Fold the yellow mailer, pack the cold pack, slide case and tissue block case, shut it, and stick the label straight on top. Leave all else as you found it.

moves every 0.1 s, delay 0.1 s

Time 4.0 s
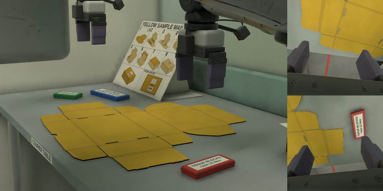C513 R529543469500600500550500413094e559506394 L462530547500600500550500414094e381494543

hold
B499500505
B495500519
B491500537
B487500553
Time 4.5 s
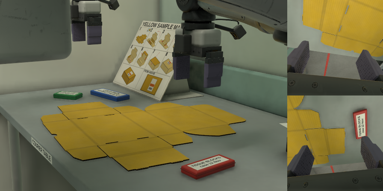C513 R524543473500600500555500416094e558506399 L453530547500600500555500416094e372494539

B485500562
B485501564
B487502559
B489502548
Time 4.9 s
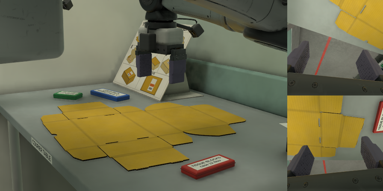C513 R501544486500600500570500429094e551506418 L417530544500600500570500429094e343494521

B493502532
B497501514
hold
hold
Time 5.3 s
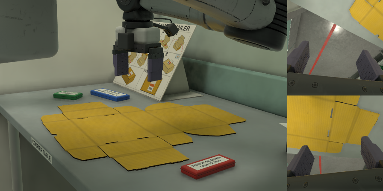C513 R497543488500600500573500432094e548506424 L410530542500600500573500432094e334494515

hold
hold
hold
hold
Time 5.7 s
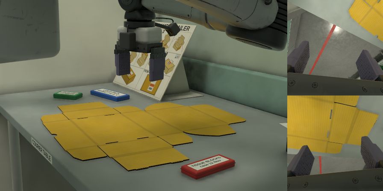C513 R497543488500600500573500432094e548506424 L411530542500600500573500432094e334494515

hold
hold
R505504499500502500460 L513508507500502500460
R511508497500504500460 L529516514500504500460e533544514
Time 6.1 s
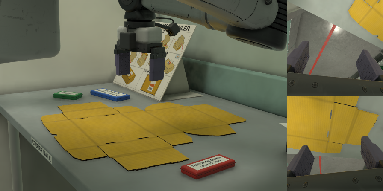C513 R498545487500600500572500430094e548506424 L414532544500600500572500431094e337498516

R518512494500505500460 L542522517500506500460e543537519
R521515494500506500460 L546523519500507500460e544526519
R522517494500507500460 L546524521500507500460e545520518
R522518494500507500460 L545525521501507500460e546519515
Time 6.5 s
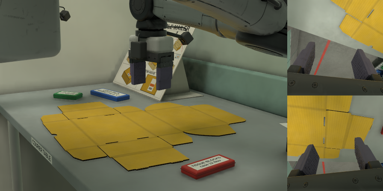C513 R506550485500600500566500425062e552509418 L430541551500600499566500425064e356511524

R522518493500507500460 L546525521501507500460e548521511
R522519493500508500460 L547526521500507500460e550519509
R520521494500508500460 L546525521500507499460e548516506
R518523495500507500464 L545526521501507499462
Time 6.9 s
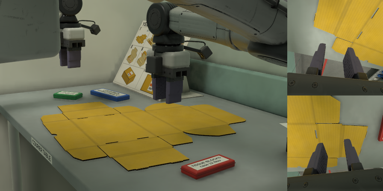C513 R516560482500600500556500417022e555513411 L453553561500600499557499418024e377519528

R516523495500507500500 L544528520501507500500
R515524495500508500500 L544530520501507500500
R514524496500507499500 L542533519501507499500
R511523497500506500500 L538534518500507499500
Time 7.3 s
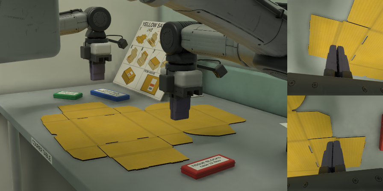C513 R521569480500600500548500412000e555518406 L469564569500600500549500413000e398522528

R508519497501505500500 L532532515500506500500
R505513498501504500500 L525527512501504500500
R503507499 L514516506
L504506502501501500500
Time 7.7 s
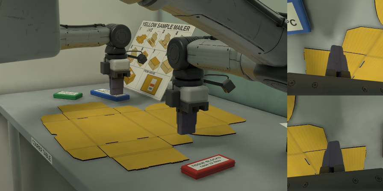C513 R524575479500600500543500410000e555521404 L480575573500600500543500410000e414523525

hold
hold
R500507501 L501508499
R499515503 L502516499
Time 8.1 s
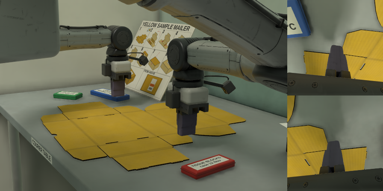C513 R524576480500600500543500410000e554521404 L480576573500600500543500410000e414523525

R498516502 L501517498
R499513502 L500513498
R500510502 L500510499
R499508502 L501509499
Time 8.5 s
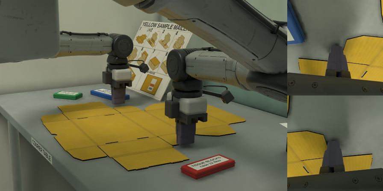C513 R524582481500600500543500410000e552524405 L480582573500600500543500410000e416525523

R497505505 L503505495
R495502509e495498510 L505501490
R496499508 L504498492
R497496506 L503495495
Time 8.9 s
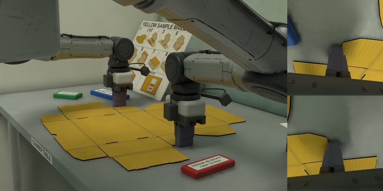C513 R523583482500600499543499410000e551523407 L480583571499600501543502410000e415526523

R496488507 L504489494
R495480509 L506482492
R493475513 L508478488498501499500
R491475516 L510477483
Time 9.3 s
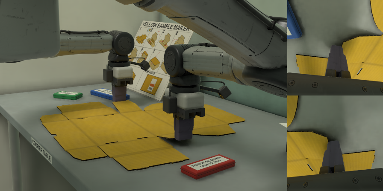C513 R522576484501600499543498410000e552521409 L481576570499600502543502410000e413524524

R488478522 L512480478
R486484526 L514487473
R485494529 L515496469
R485501528 L515503467e502507496
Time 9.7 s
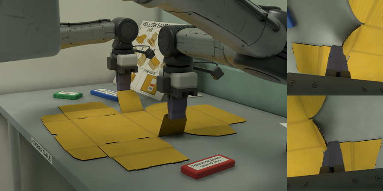C513 R518569494500600500543500410000e547518417 L486568561499600501543501410000e413525524

R487502525 L514505468
R487503527 L514505472
R487511527e477498523 L513512475
R488520523 L511520477
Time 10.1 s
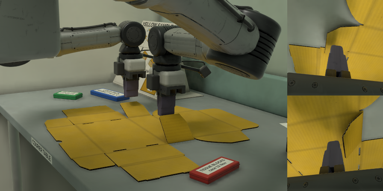C513 R512571505500600500543500410000e538517428 L492571549500600500543500409000e415528522

R492524516 L508525482
R495521509 L505521489
R501499499 L499498501
R504473491 L496473509
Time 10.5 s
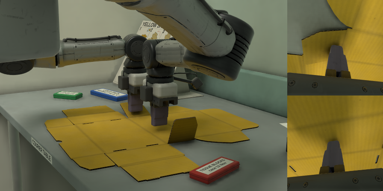C513 R510578509500600500543500410000e532519432 L493578544500600500543500410000e416532519

R504455490 L493454510
R496452491 L490451504
R483468487e510488499 L479468495
R474488482 L470488490
